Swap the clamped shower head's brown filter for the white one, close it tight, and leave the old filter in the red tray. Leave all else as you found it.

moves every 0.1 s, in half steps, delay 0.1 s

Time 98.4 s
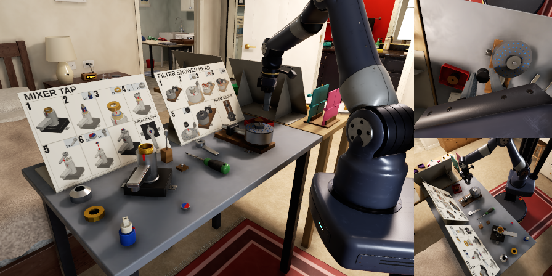C524 R559587517500600500487500401028e580486446

R483512464500404500500
R483512464502404499500
R483512464502404499500
R483514464500404500500
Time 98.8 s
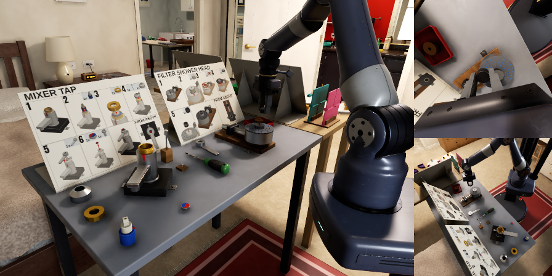C524 R555588509500600500556500417028e578483442

R482514466500404500500
R482514466500410500500
R486518471501428502500
R493528483501458502500
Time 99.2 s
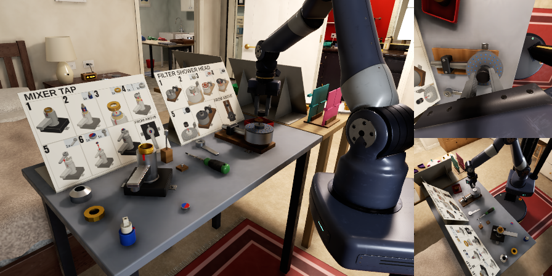C524 R551588502501600500594500467028e577482438

R497532493500480500500
hold
hold
R502510499
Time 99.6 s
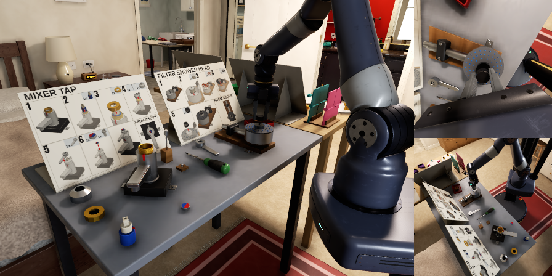C524 R550591500500600500599500487028e577482439

hold
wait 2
R499518498
R499524498
R501526497
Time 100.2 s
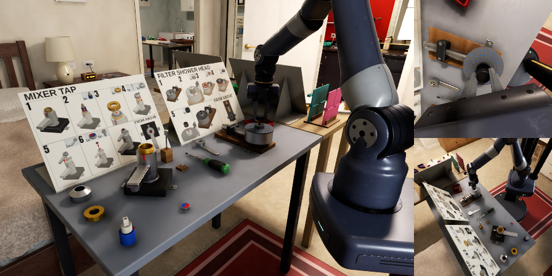C524 R550592500500600500599500487028e577482439

R501524497
R500524500
R500522500500508500500
R500518500500548500500
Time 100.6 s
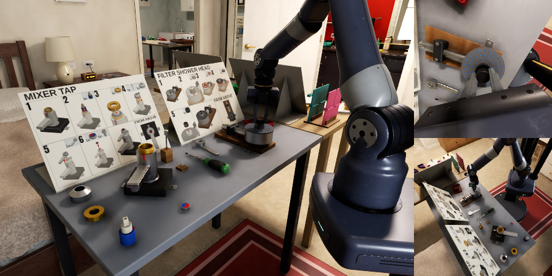C524 R550595500500600500599500487028e576483440

R502516499498590501500
R502516499498608501500
R502516499500614500500
R502516499500616500500
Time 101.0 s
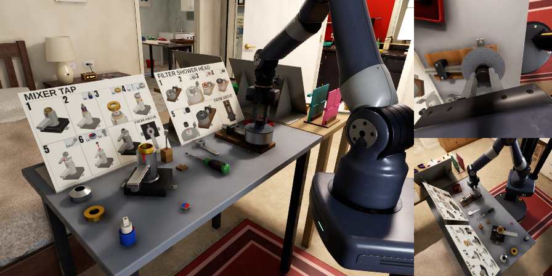C524 R550595500500600500577500436028e576483440

R502516499498616501500
R502516499498614501500
R502516499500616500500
R502516499497616499500
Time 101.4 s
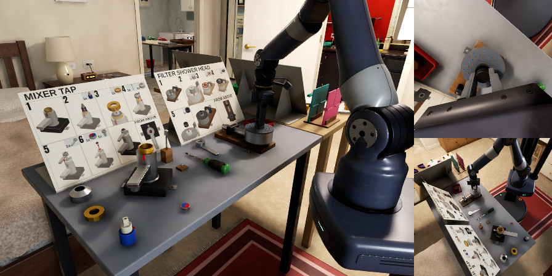C524 R550595499500600500489500401028e576483440

R500516500498614501500
R500516500500616500500
R500516500498614501500
R500516500498616501500
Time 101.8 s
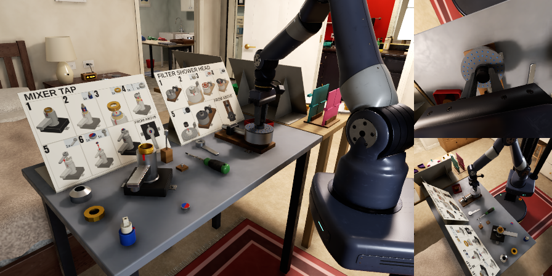C524 R550595499500600500424500435028e576483440

R500514500498614501500
R500514500498616501500
R500512500498614501500
R500510500500614500500
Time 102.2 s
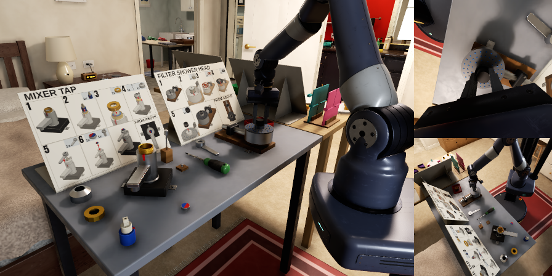C524 R550595499500600500404500526028e576483440

R501510502500614500500
R503508501500614500500
R503506501500614500500
R503506501500616500500
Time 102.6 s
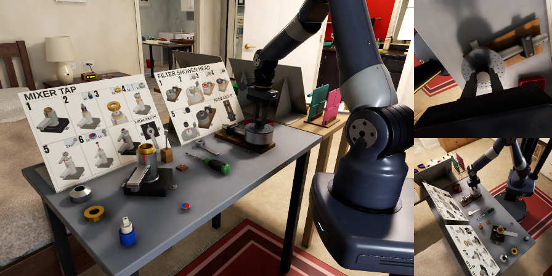C524 R550595499500600500448500585028e576483440

R503506501500614500500
R502504499498614501500
R502504499498606501500
R502504499500566500500
